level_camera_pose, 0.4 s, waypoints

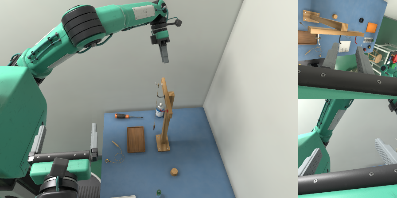R -182 430 262, -15 7 99, 99 9 14, 110. L 92 555 711, 23 82 -53, 9 -56 -83, 36. Camera 1983, 3 76 65, 100 -4 0
R454607315485507599599509514110 L523639428523582447509444417036

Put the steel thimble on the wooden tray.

R454608315485507599599509514110 L521654433557572461502451413036
